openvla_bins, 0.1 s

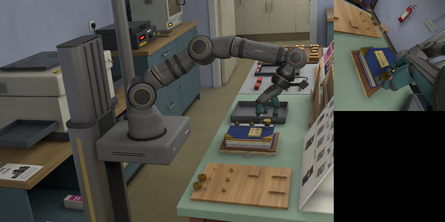R 330 28 1335, 10 94 33, -99 14 -9, 17, tips 13 19 104, 13 61 106, 5 37 62. Base. Camera 588, -10 -94 -34

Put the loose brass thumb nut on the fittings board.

128 128 128 128 128 128 51 128 129 128 128 126 128 128 128 128 128 128 128
